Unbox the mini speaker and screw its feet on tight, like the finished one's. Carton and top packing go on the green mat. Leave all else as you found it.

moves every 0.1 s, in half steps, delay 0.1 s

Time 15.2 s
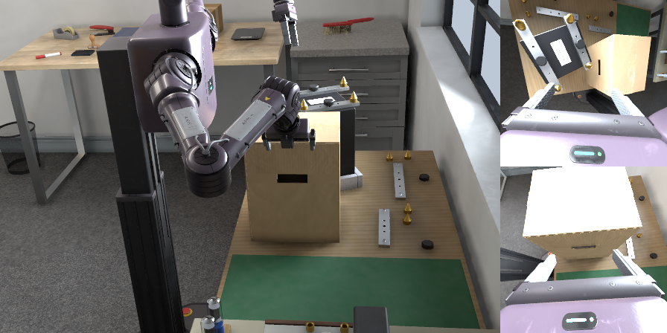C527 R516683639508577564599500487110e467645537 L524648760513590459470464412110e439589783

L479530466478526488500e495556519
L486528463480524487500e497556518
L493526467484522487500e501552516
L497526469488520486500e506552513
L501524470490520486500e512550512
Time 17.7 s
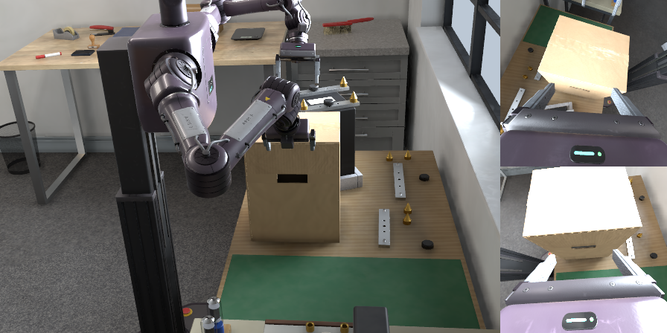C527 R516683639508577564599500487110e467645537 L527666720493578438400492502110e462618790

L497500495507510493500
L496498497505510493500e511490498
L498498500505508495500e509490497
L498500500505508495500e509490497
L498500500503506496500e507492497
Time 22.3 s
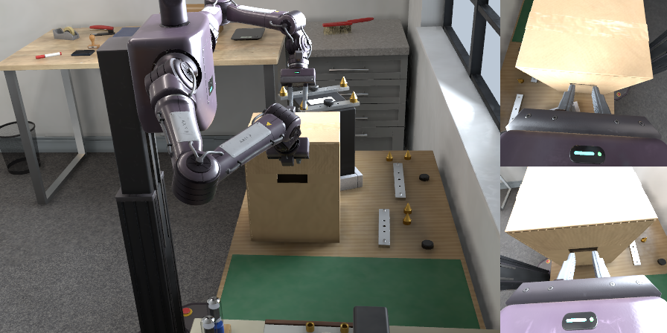C527 R516698643510568573599500487032e460650537 L526689718492580440401500513033e463619790

R499552518515500496500 L493528491494500501500
R499550518515500496500 L493526491496500501500
R497546518514500498500 L493524491496500499500
R497538516510500500500 L496518489496498499500
R500530514 L496512487e509502497
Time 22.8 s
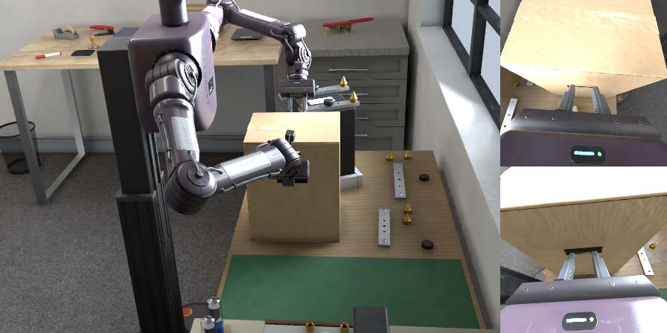C527 R516711648510558581599500487032e456657540 L525696716492577436401500513033e464619790

R499522516 L496506487e512502498
R502514514 L496502487e511502498
R500508512 L496498487
R498506510 L496496487
R499500508 L497492491
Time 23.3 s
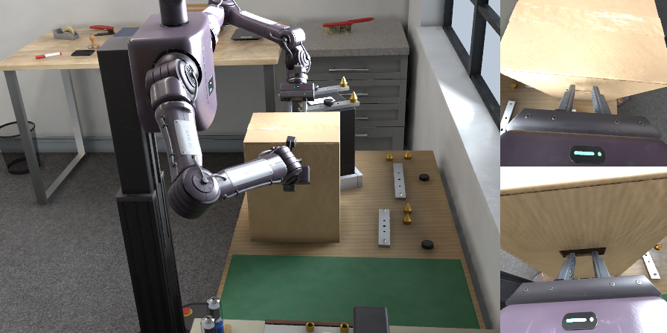C527 R517716652510558581599500487032e458661543 L524697712492577436401500513033e465619790

R499494504502500498500 L497490495
R500490502 L497490495
R498490502 L497488495
R498484502 L497482495498502500500
R498472502500500500500 L497476495496502501500
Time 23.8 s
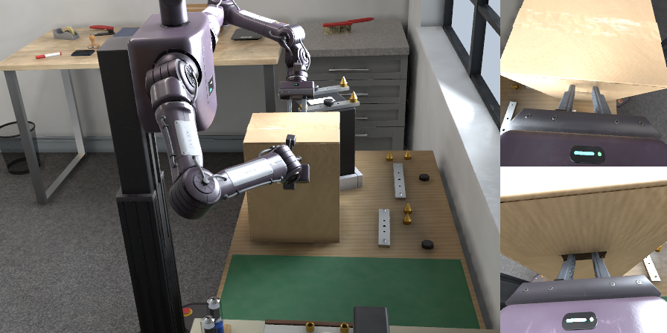C527 R517714653511557581599500487032e458661543 L524694712492576436401500513033e464620790

R498456502 L497462495494500501500
R499442504 L497446495490500500500
R497428504 L497432495486500502500
R498418502 L497424495484500501500
R498416502 L497420495484500501500
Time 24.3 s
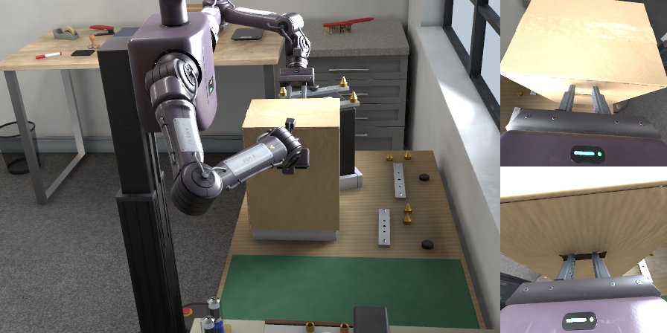C527 R517698653511558581599500487032e460657540 L524679712491570429401500513033e460620790

R498414502 L497418495483500503500
R497414504 L497418495483500503500
R497412504 L497416493486500502500
R498412502 L497416493488500502500
R498412502 L495416495488502502500
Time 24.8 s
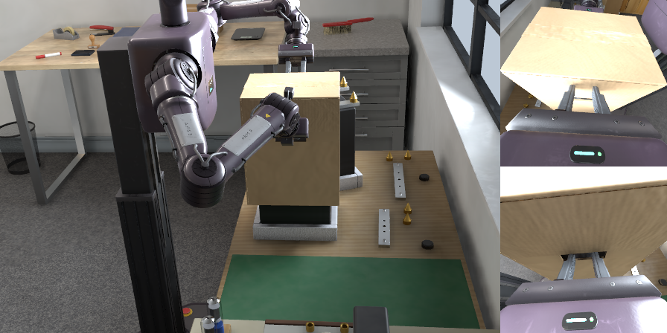C527 R517676653511558581599500487032e465651539 L524657712490559420401500512033e457621791

R498412502 L495416495488502502500
R498412502 L497416495488500500500
R498412502 L497414493488500500500
R496412499 L497414495488500502500
R496410499 L497414495488500502500
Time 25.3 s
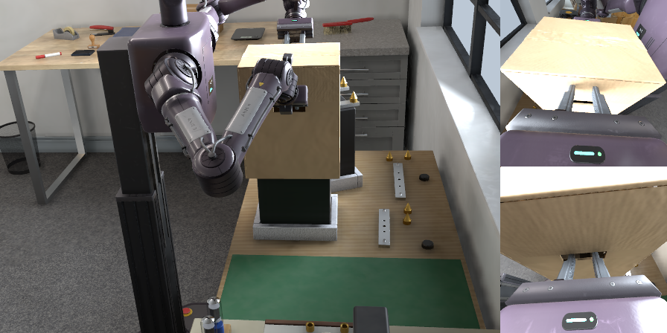C527 R517653653511558581599500487032e474645540 L524634711489550414401500513033e458619791

R498412500 L497416495488500502500
R498412500e541462511 L497416495490500500500
R498414500e534452505 L497416495490500500500
R496414499e528444502 L497418495488500502500
R496420499e522444502 L497424495489500502500
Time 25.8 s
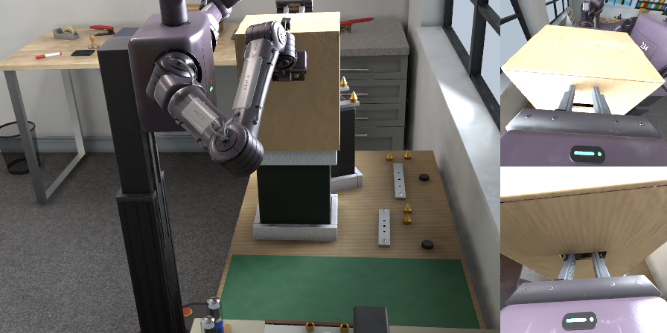C527 R517631653511558581599500487032e484634542 L524612711488541410401500513033e461616790

R496438499e512454500 L497440495492500501500
R498460500e508472501 L497460493
R498478500e508488503 L497480495
Re506496503 L497494495498500500500
hold
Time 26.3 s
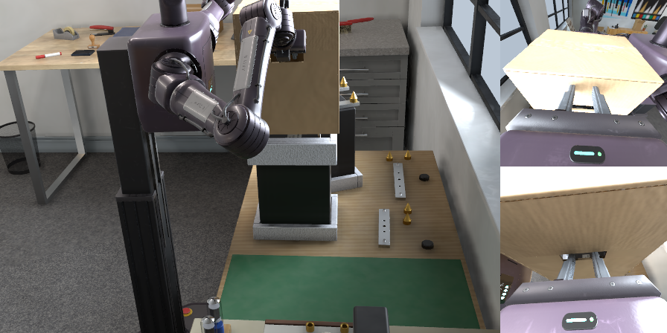C527 R517621653510558581599500487032e486626542 L524603711488537408401500513033e463614790

hold
hold
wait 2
Re489486490
Re477470480
Re471466481
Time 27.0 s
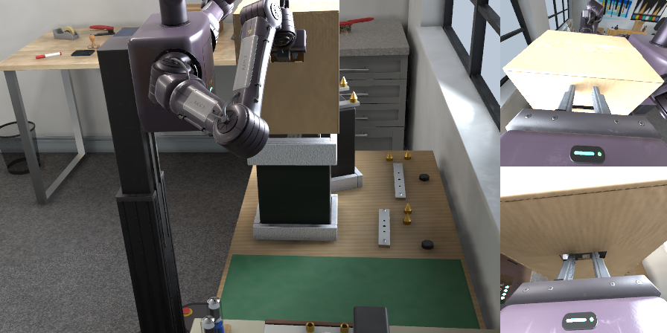C527 R517622653510558581599500487032e483623540 L524603711488537408401500513033e463615790

Re472466483
Re476470484
Re478472486 L497500493
R498498488500502500500 L501498484500502500500
R498496473 L503500468
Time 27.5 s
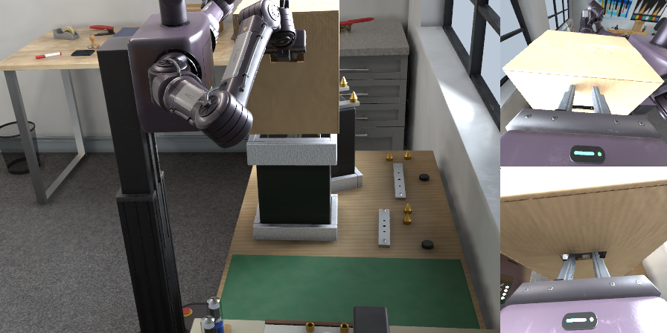C527 R517621653511558581599500487032e476616536 L524603711488537408401500513033e463614790

R498498449502504498500 L507500444502504498500
R499498429502508498500 L508498422502506498500
R499498415502508498500 L511498407502508500500e536472490
R500498411500508500500 L514500403502508500500
R500498413500508500500 L515500405500506498500
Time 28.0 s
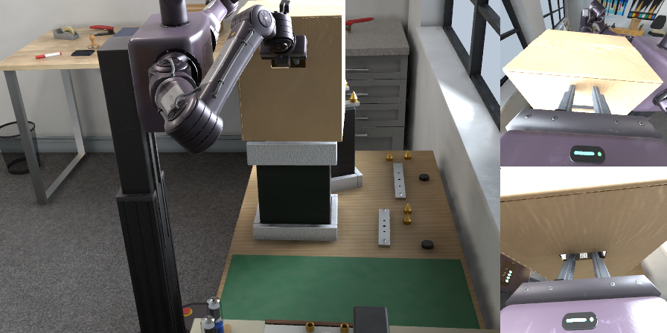C527 R517621636515557581598500482032e456617529 L527603693483538409402500518033e471609788

R501498415500508500500 L515500407500506500500
R501498415500508500500 L513500407500508500500
R501498415500508500500 L513500405500508498500
R500500413500508498500 L515500405500506498500e568468456
R500498413500508498500 L514498403500506500500e567466450
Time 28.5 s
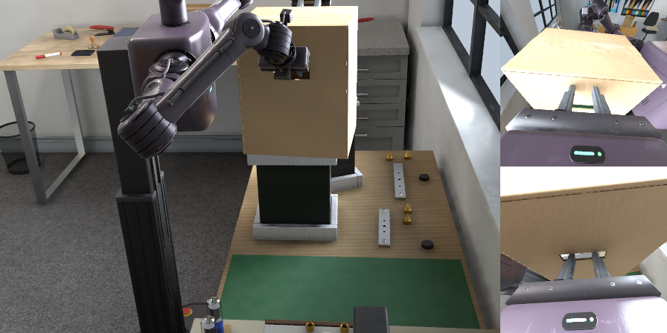C527 R518621612521557579597500475032e436616529 L532603669477540411403500525033e488601779

R499498415500508500500 L513498405500506500500
R501500417500508500500e484502501 L513500407500508498500
R506508424500506500500 L518508414500506498500
R513516433500506500500 L523516421500506498500
R522532449 L530532438502504498500
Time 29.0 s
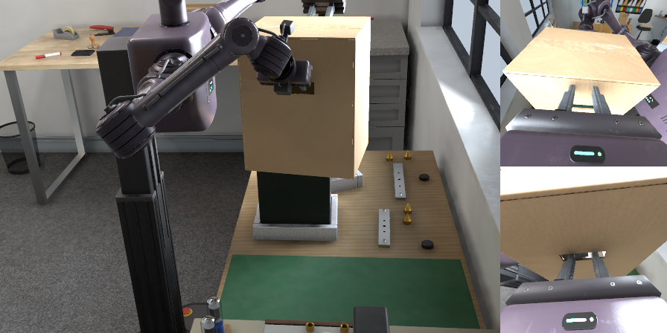C527 R519623588526557578595500469032e430615530 L537604644471541413405500532033e504595763

R532544463500504500500 L538548453502502498500
R539554472500504500500 L542556464502502498500
R543558474 L544560467504502499500
R543558474500502500500 L546562467505502497500
R541560472500504500500 L544562465505502497500
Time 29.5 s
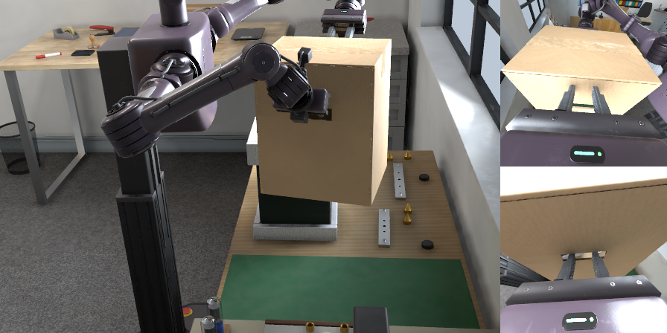C527 R529636577528557577594500466032e435616529 L549617633469544416406500535033e514595750

R541560472 L544560465505502497500
R541558474500502498500 L544562467505500497500
R540560478 L542562468504500499500
R542562480 L541564472504500499500
R543568485500498500500 L536570479505498497500
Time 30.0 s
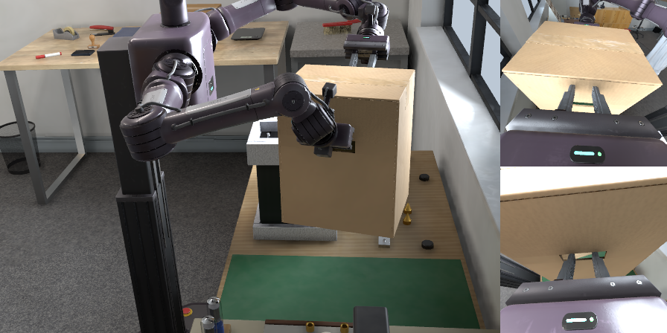C527 R541653569530557576593500464032e445619528 L562634624468549419407499537033e521599734

R542574489500496500500 L530578487505494497500
R543576495500492500500 L528580492505490497500e513528472
R543580497500490500500 L523582494505490497500e511526471
R545580499500490500500e595522525 L523582496505490497500
R545580499502492500500e596512532 L523582494504490499500
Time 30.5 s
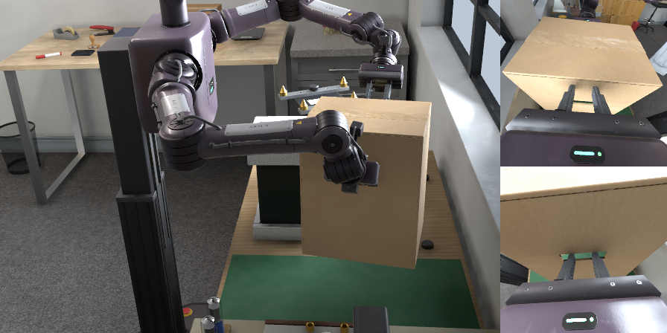C527 R554675564525557578595500470032e465626532 L571656621474553420405500531033e524605728

R545580499502492498500e601504540 L523582494504490499500
R545582499500490498500e610496556 L523582494505490497500
R543576497498492498500e615502569 L523580496505490497500
R541568496498492500500e606514582 L521576495504490499500
R530552501500494500500e581526574 L513558496504492499500
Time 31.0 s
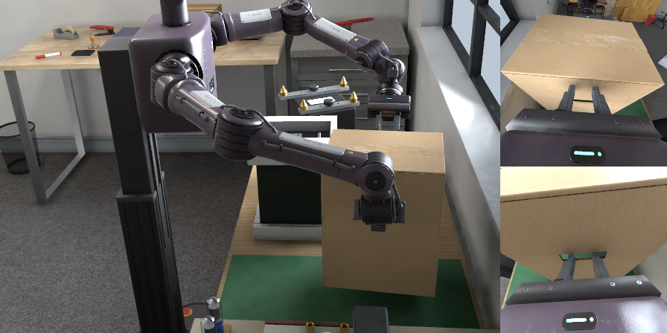C527 R566697562518557580597500478032e492627547 L579677619482557420402500522033e526615721

R519528505500496498500e550530555 L507538497
R505512507500498498500 L498516498500498498500
R497502508 L494504497
hold
hold
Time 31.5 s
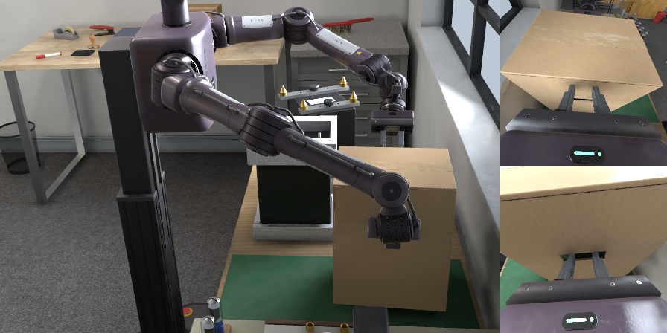C527 R570704561516557580598500481032e497631553 L581685619485559421402500519033e526618719

hold
R496502510 L496504501
R496506510 L494508499
R494514509500498500500 L494516499
R496522512 L492522499500498500500
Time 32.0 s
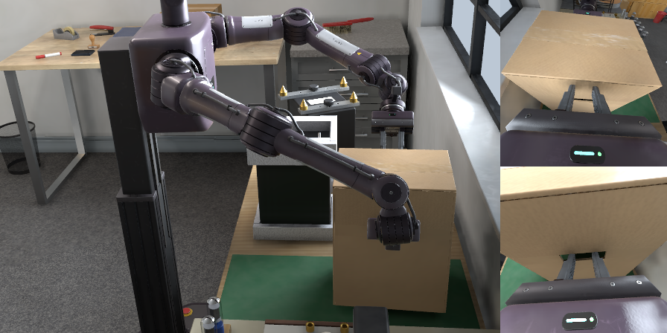C527 R571706561516557580598500481032e498632554 L581686619485559421402500519033e526619718

R496526512 L492524499
R496526510502498500500 L494524497498498500500
R497526508 L494524499
R497526508 L494522501
R495522505 L495516505
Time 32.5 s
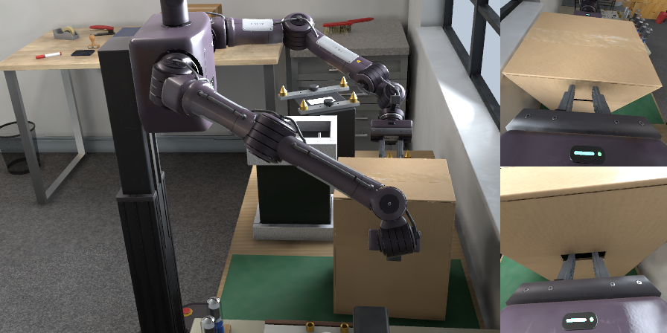C527 R571713561515557581598500483032e500639559 L581693618486558420402500518033e526623718

R492518497 L498510514
R491508492e499520508 L499502518
R490498488e494512499 L499500518
R488490484e495504495 L500498514
R488486484e495502495 L498498514
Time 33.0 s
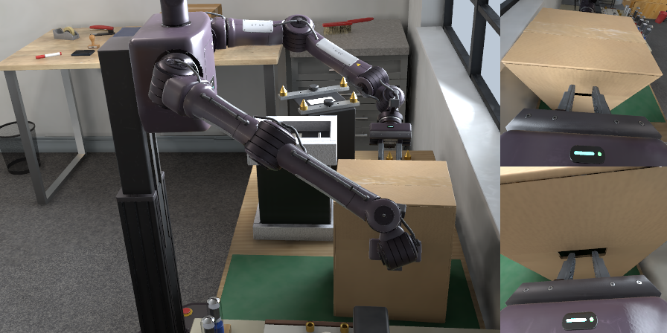C527 R571717558514557581598500483032e499642559 L581695621486558420402500517033e526624720

R491486491e497500495 L498498512
R492488497e498502498
Re500504502
hold
hold
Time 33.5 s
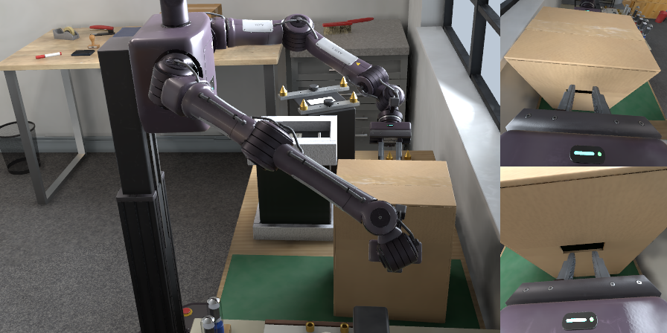C527 R570715555515557581598500482032e498641557 L581695623486558420402500517033e526624720

R493496505 L495498503
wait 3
L497498504
L497498506
hold
hold
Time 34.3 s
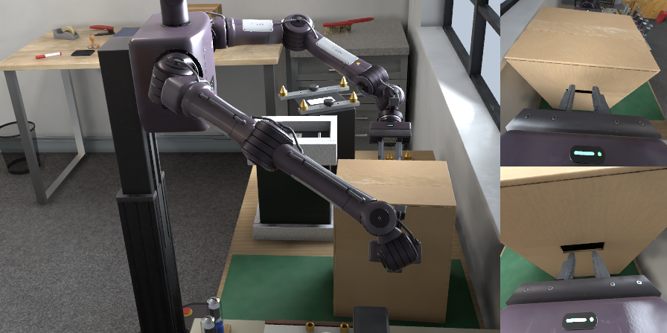C527 R570715555515557581598500482032e498641557 L581695623486558420402500518033e526624721

R489484504498496500500 L497490508
R486470502496492499500 L496480514
R478448498492494497500 L492468523
R470430495488496496500 L489456531
R465414492484496497500 L489438541
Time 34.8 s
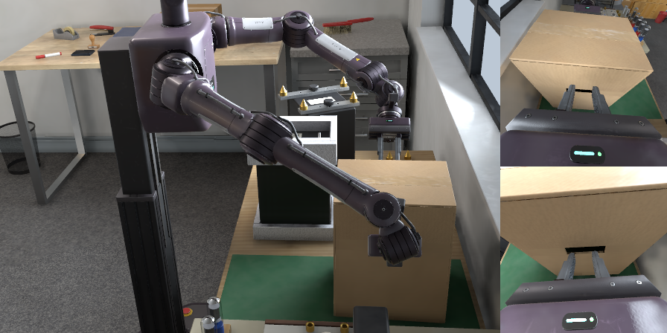C527 R568708554512560579599498486032e494627549 L581690626486558420402500517033e526619727

R461406490484494497540 L488430549502500500500
R461404490484494497540 L489432555504500499500
R462410494484494497540 L488440561509500497526
R460422510483492495540e460450483 L489450569515500496500
R457436526483488491535e453472478 L490460575521498495500
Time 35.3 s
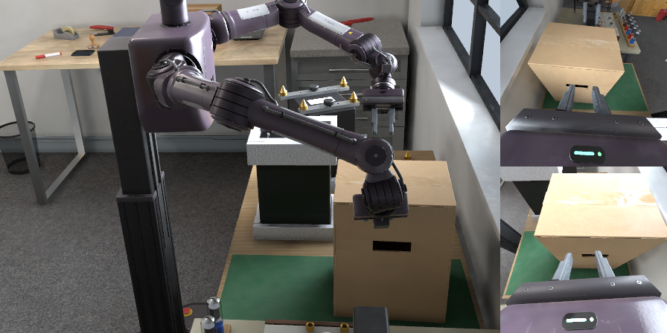C527 R558684551511571570599493492058e480607539 L578673641487563423401501517033e521605740

R451454543483484489500e442492472 L491472582527498496500
R448470559484482487500 L490480586533498495500
R447478568484480487500 L490484589535498494500
R446482572484478487500 L491486592535500494500
R448482575484478487500 L493486592535500494500e482460497
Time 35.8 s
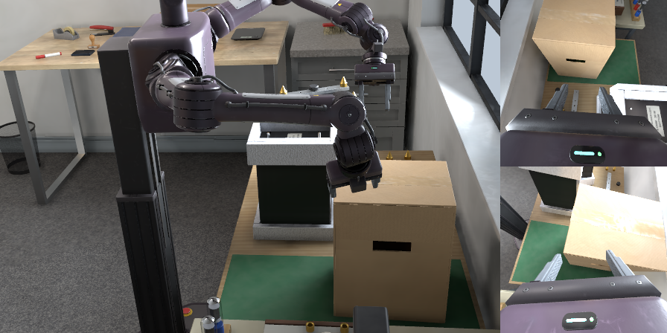C527 R545674565509580559598481510086e461608531 L576667664493582443401502515059e513589745

R448482575484476487500 L494484590536498492500e486472498
R446482572483476489500 L493484592536498492500e486476498
R446482572485478490500 L491484592535498494500e488478496
R446482572485476490500 L492484590535498494500e493484495
R448482573485476490500 L492484586533498493500e493482493
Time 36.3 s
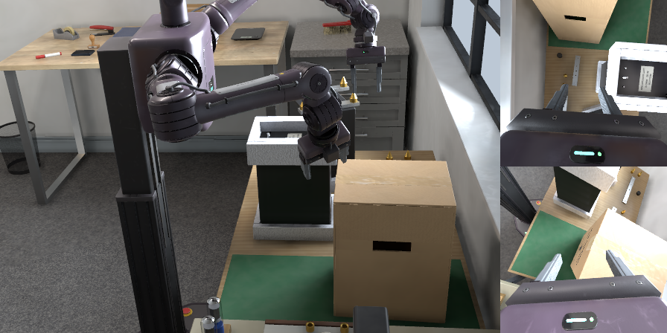C527 R531670585507588547590474534086e454610530 L575662688500596473401504514059e508582747

R454486574485476492500 L494486574529500495500e491480491
R462490575485474492500 L494488560523500496500
R472498576485474492500 L495492542516500499500
R481502578485474492500 L498496526510500500500
R487506579485472492500e569444535 L498496512504500499500
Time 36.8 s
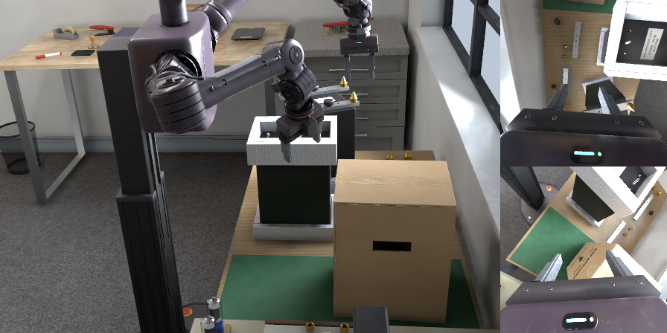C527 R521668605505594535577474559086e462602533 L574659704504600494401505514059e506578746

R491508580485472494500
R491510582485472494500
R493510582485472494500 L498500502
R493508580485472495500
R492508578486472496500e575456587
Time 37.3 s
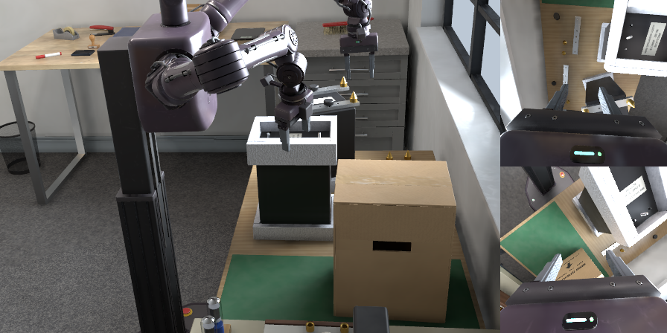C527 R519670627503598521556481581086e485587550 L574659705505600495401505514059e506577746

R491510580486472496500
R494508578486472498500
R492510578486470498500
R492512574486472498500
R494518564488476500500
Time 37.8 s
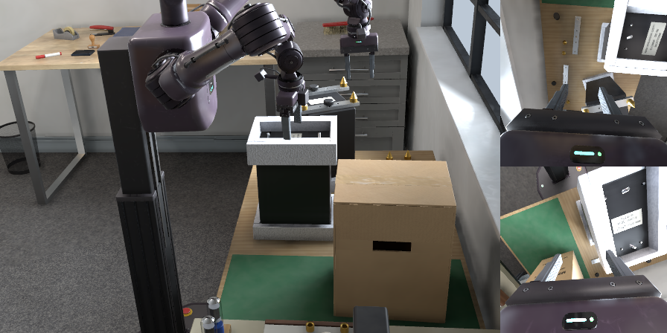C527 R518674649502600508531492595086e502579577 L574659706504600495401505514059e506577746

R496524552492478501500e526498581
R498528536494484501500
R499526520496490499500
R498520510498492500500
R499514506
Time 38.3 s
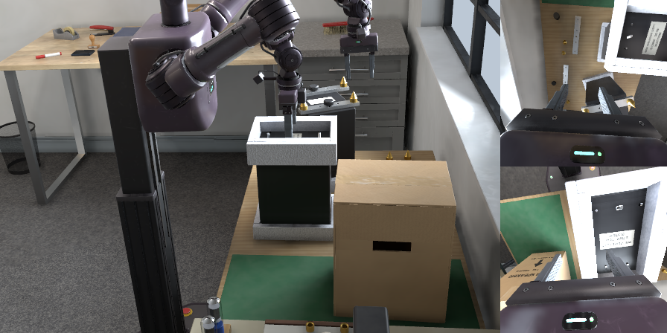C527 R517680661500600500516500599086e507580593 L574659706504600495401505514059e506577746

R498506502500498500500
hold
hold
hold
L496498497
L497500493
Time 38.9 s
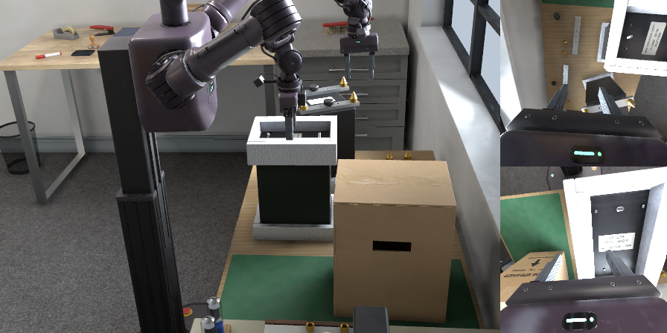C527 R518682661500600500514500599086e507581594 L574659706504600495401505514059e506578747

hold
hold
hold
R498510500
R498520498
R498528498500498500500 L496498497
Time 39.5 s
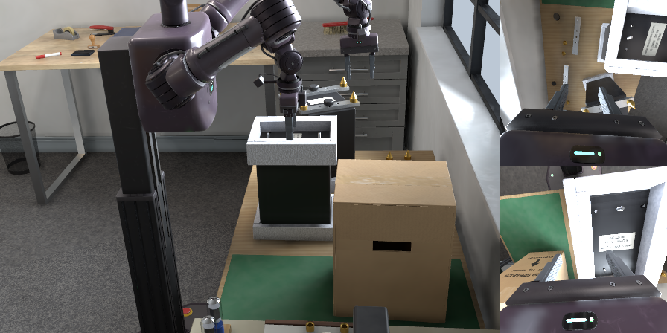C527 R518683661500600500514500599086e508582594 L574659705504600495401505514059e506578746

R498534498
R498536498
R498534498
R498528500
R496518497
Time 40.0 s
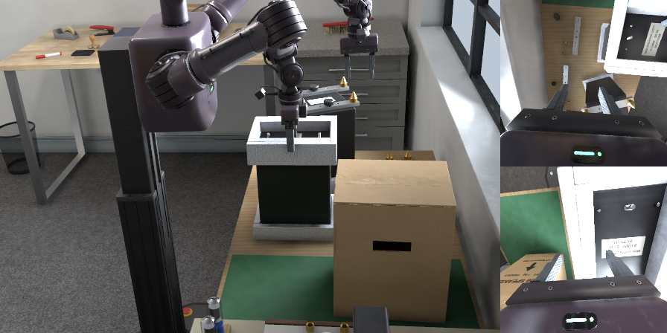C527 R518693661500600500513500599086e511587596 L574659705504600495401505514059e506578746

R496508497
hold
hold
R498498498500500498497
hold
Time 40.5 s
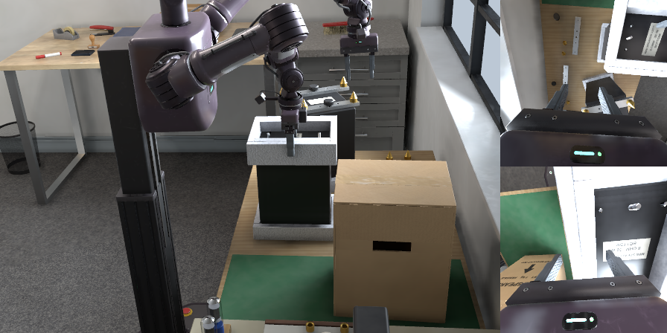C527 R518695661500600500513500599086e511588597 L574659705504600495401505514059e506578746

hold
hold
R496500499500500500497
hold
R498498498500500500497
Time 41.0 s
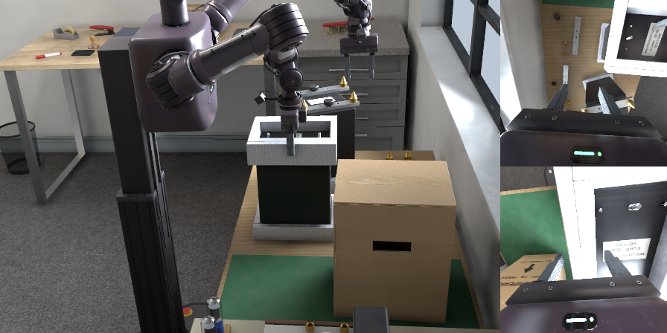C527 R518695661501600500513500599080e511588597 L574659705504600495401505514059e506578746

R498498498
R498498498500500500497
hold
R498500498500500500497
hold
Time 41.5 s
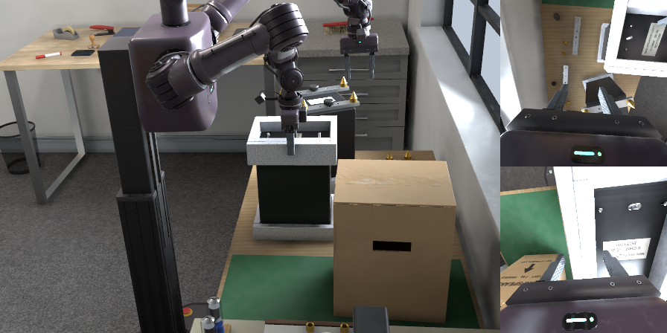C527 R518695661500600500513500599071e511588597 L574659705504600495401505514059e506578746

R496498499500500500497
R496498499
R496498497502500500497
hold
R498500498500500500497
